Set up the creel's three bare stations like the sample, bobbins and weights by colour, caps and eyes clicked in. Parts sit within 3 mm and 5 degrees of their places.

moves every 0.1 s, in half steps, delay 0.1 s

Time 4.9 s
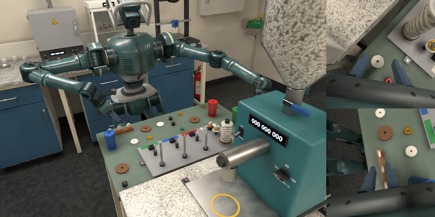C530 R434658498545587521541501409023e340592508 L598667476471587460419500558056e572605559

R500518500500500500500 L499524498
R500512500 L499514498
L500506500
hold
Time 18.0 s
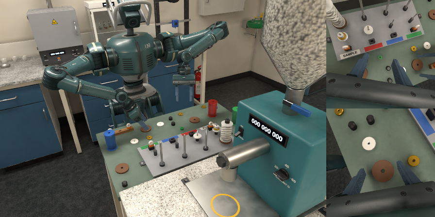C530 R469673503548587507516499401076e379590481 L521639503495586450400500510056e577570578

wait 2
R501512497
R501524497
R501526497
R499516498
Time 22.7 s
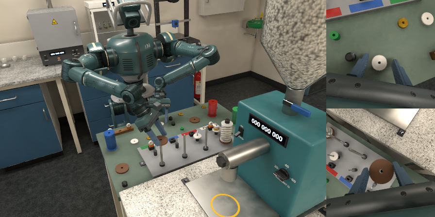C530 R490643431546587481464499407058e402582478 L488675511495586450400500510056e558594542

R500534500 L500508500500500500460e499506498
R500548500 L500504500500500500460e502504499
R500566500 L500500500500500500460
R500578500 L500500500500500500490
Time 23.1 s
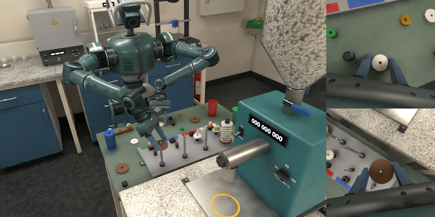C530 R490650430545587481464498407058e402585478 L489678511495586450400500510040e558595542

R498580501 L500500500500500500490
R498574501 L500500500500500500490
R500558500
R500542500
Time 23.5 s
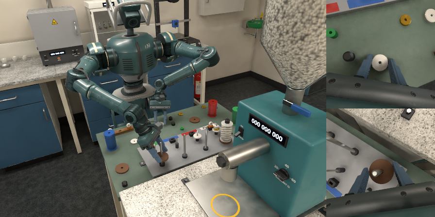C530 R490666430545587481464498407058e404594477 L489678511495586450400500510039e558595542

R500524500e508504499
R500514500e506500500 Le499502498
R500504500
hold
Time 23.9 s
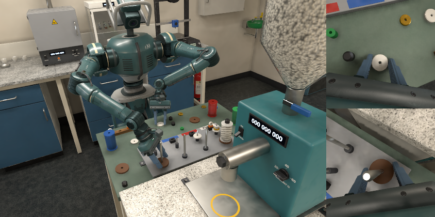C530 R490672430546587481464498407058e406596477 L489678512495586450400500510039e558595542

hold
hold
R500504500501500502513 L501488497
L502474495
L508462480
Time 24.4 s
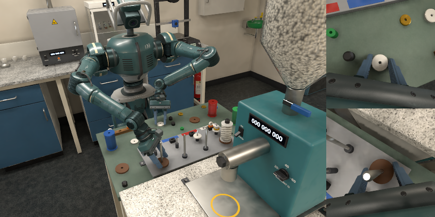C530 R490672430545587481464498407060e406596477 L489677511495586450400500510039e558595542

R500498500 L513454464e510452511
R500484500 L520450442e507444513
R496470499500502500500 L526450425e505446515
R478456499500504500500 L531452415e503456514
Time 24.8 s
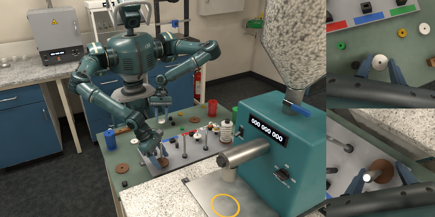C530 R490671430545587481465498407071e406596477 L491668504495586450400500510039e559586544

R458450500500508500500 L532454410e501462510
R429458498499512498500 L531458408e495470504
R404478498500516500500 L532464406e490482497
R389498499502520499500 L533468403e489490493
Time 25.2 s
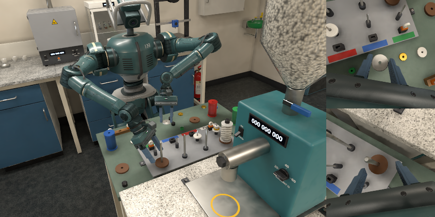C530 R482662430544587478459498409071e397588478 L498659486495587450400500510039e559578546

R389508499502520499500 L534472405e485496488
R396522499500518500500 L531482415e484504485
R404526498501516502505e428510524 L526490425
R425530499501512502500e442520521 L520506444
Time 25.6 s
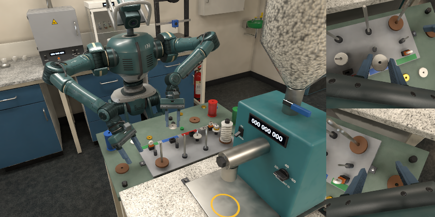C530 R459664430541587473447498415071e379585482 L505653467495587450400500510039e556577544

R445530500500510500500e459524515 L514516463
R470528500e477520508 L508522480
R487526500e494524500 L502522493
R497520499 L500518500
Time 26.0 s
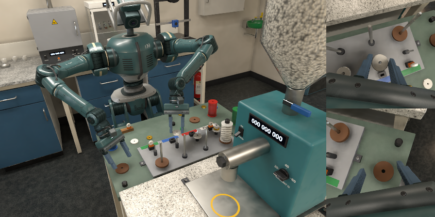C530 R447670430539587470441498419076e370591485 L509656458496587450400501510039e554581540

R499512498 L501512502
R500506500
hold
hold
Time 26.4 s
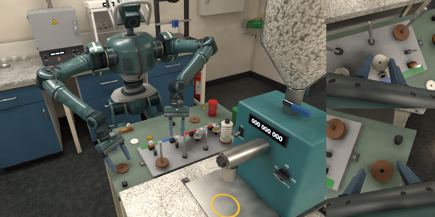C530 R447673430539587470441498419076e370592484 L509658458496587450400501510039e554582540

hold
R501512497 L500502500
R501524497 L500506500
R499524498 L500514500
R499516498500500500460 L500520500
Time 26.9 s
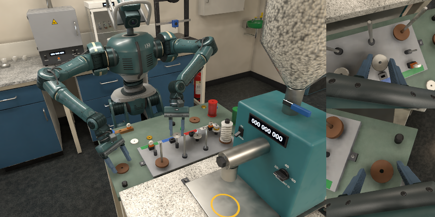C530 R447675430539587470441498419076e371593484 L509658458496587450400501510039e554582540

R500508500500500500460 L500528500
R501504502500500500460 L500534500
R500500500500500500460 L500534500
R500500500500500500490 L500530500
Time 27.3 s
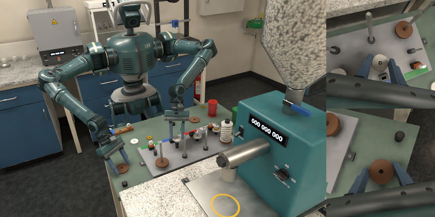C530 R447677429539587470441498419059e371594484 L509664458496587450400501510039e553585539

R500500500500500500490 L500520500
R500500500500500500490 L500514500
hold
R500500500 L500502500
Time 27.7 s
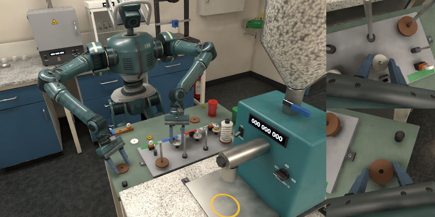C530 R446677429539587470441498419058e371594484 L509669458496587450400501510039e553588538

hold
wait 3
R500486500 L500500500500500500512
R500468500
R502442499
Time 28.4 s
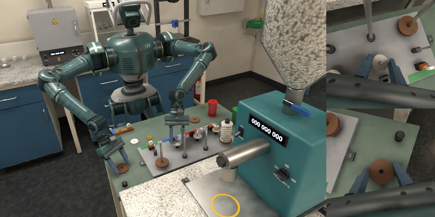C530 R446677430539587470441498419058e371594484 L509669458496587450400501510042e553588538

R509424501 L500498500
R529410504500498500500 L501484502
R554406508500494500500e523458494 L505466507
R577416513501490502500e546458486 L515454529
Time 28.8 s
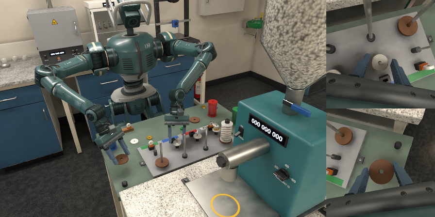C530 R449662430539587470441499419058e369588485 L509668458496587450400501510051e553588539

R590426515501490502500e558462484 L528452554
R600438518500490500500 L542462583e559458564
R604448518499488498500 L551478603e566466578
R610456518499488498500 L555492614
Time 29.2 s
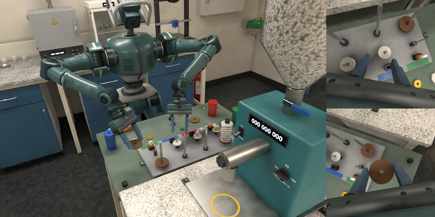C530 R470645433541587473448498415058e384579481 L515658472496586450400501510051e565578552

R610464518500488500500 L555504614
R613470519500488500500 L555514614
R613476519500488500500 L555520614502500499525e562534616
R610484518499488498500 L552528611e554550621
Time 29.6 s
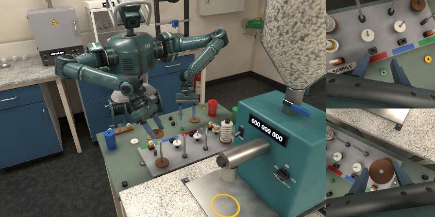C530 R490638437543587477455498411058e399578479 L525659492496586450400501510051e575579568

R603494516499488498500 L550534603e542560623
R586506514500490500500 L540538583e527550605
R563516509500494500500 L530540561e514546580
R534524505 L517540536
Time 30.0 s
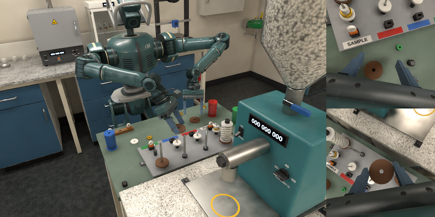C530 R511636440545587481462499407058e418580480 L534665513496587450400501510076e584590592

R513526500 L508534516
R502520499 L501524504
R500514500 L500516500
hold
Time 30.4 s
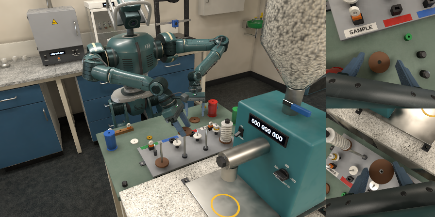C530 R516641441545587481463499407058e423584481 L537672518496587450400501510076e585595598

hold
R497500499
hold
hold
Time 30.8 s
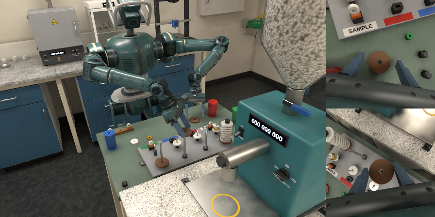C530 R516642441545587481463498407058e423584481 L537673518496587450400501510076e585595597

hold
R501504502 L500514500
R501510502 L500526500
R501518502 L500526500
R500522500 L499516498500500500460
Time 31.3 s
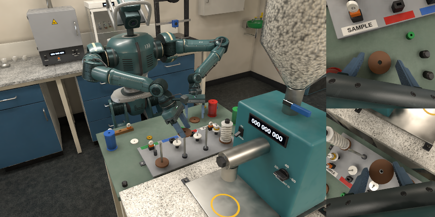C530 R516643441545587481463499407058e422585481 L537676518496587451400501510076e584597596

R500534500 L500508500498500501460
R499548498498498501500 L500504500498500501460
R500566500 L500500500500500500460
R500578500500500500500 L500500500502500499490
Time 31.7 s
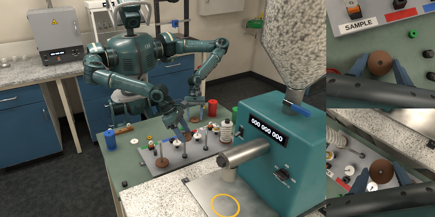C530 R516650441545587481464498407058e423588481 L537678518496586450400501510059e584598596

R500582500 L500500500500500500490
R500574500 L500500500500500500490
R500558500
R500540500
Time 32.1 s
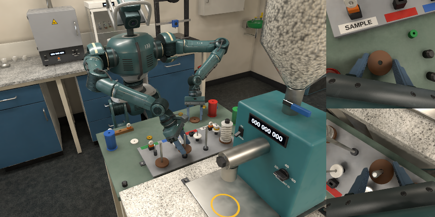C530 R516666441545587481464498407058e425597481 L537678518496587450400501510058e584598596

R500524500
R500514500
R500508500
hold
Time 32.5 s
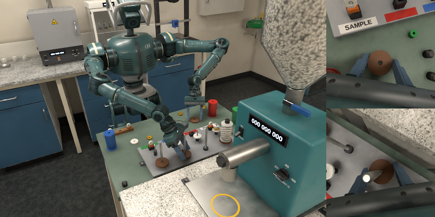C530 R516672441545587481464498407058e426601481 L537678518496587450401501510058e584598596

hold
R500502500500500500513 L502490499
L501478497
R500502500 L501464491
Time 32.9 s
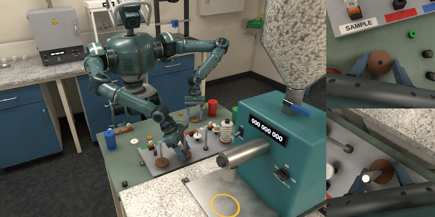C530 R516672441545587481464498407069e426601481 L537675518496587450400501510058e585597597

R500498500 L500456483
R500484500 L501446468
R498466501 L502442451
R491442503 L503440437
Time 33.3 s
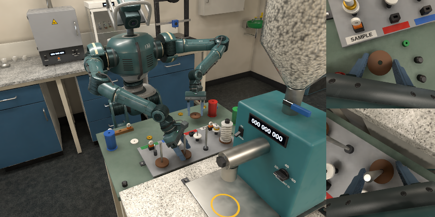C530 R516670441545587480464498407071e426600481 L537667513496587450400501510058e584594596

R479426507500502500500e469440492 L502442429
R455414512500504500500 L504446427
R433416520500506500500 L504448422
R411426525500508500500 L503450420e482470443
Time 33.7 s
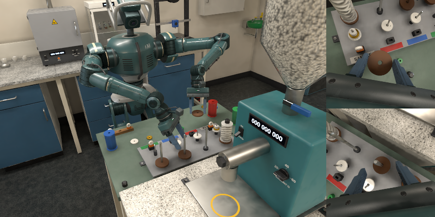C530 R509655443545587479462498408071e419589479 L538655499496587451400501510058e583588586

R398442530501508502500 L503454418e479472442
R390458531503510501500 L505458418e478478444
R389470533503510501503 L507460417e476486445
R387478534500510500500 L506464415e470486441
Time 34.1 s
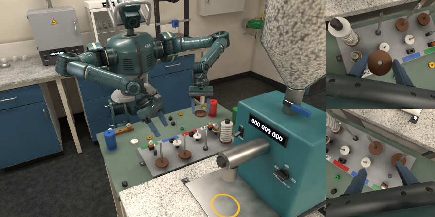C530 R488644449544587477456498410072e398576480 L539646482496587451400501510058e579583574

R383486535500510500500 L503466414
R383494535503510501500 L504472416
R381500534503510501500 L503476420
R382506533501510502500 L506488432
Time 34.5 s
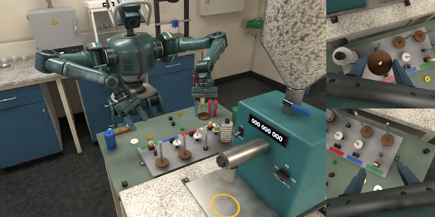C530 R465641456542587474449499414074e374573486 L540639464496587451400501510058e572581561

R383512535501510502500 L503494444
R389518533501508502500 L502508463
R394524531501508502500 L501516478
R413530525500508500500 L501520491
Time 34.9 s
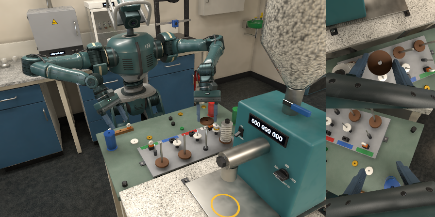C530 R441643463540587472444499417074e351580498 L541639454496587451400501510058e566583552

R435532519500506500500 L501518497
R464534511e473536531 L502514499
R484530503501502502500e491522510 L502508499
R496524499
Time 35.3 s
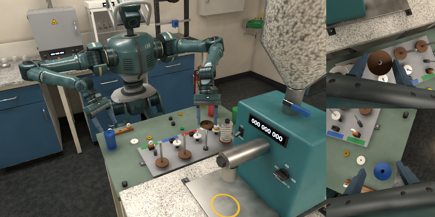C530 R430650467540587470441499419074e339590510 L541642453496587450400501510058e566584551

R499514498 L500502500
R500506500
hold
hold
R500520500 L500502500
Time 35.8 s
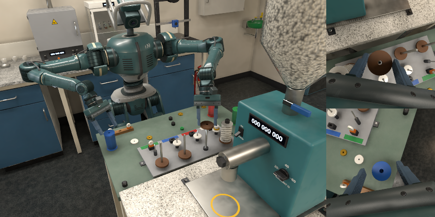C530 R429653467539587470441499419074e339592510 L541643453496587450400501510058e566585551

R500540500 L501506502
R500562500 L500514500
R500572500 L502522499
R501566502 L500536500
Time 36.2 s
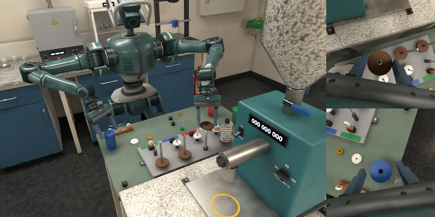C530 R429660467539587470441499419074e340592508 L541644453496587450400501510058e566585551

R501548502 L500548500
R500528500 L500566500
R500518500500500500460 L500578500e495532491
R500508500500500500460 L500580500e495534493
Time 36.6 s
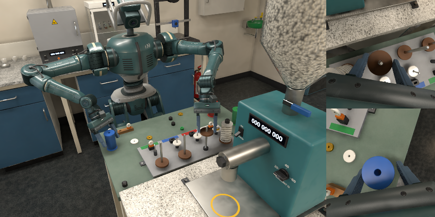C530 R429671467539587470441498419074e342594506 L541654453496587450400501510058e566590550

R500502500500500500460e500504500 L500574500e493532492
R500500500500500500460 L501558502
R500502500500500500460 L500542500
R500502500500500500490 L500524500
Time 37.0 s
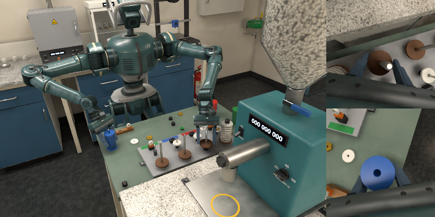C530 R429672467539587470441499419052e342595505 L541669453496587450401501510058e564597548

R500502500501500502490 L500516500
R500502500501500502490
hold
hold
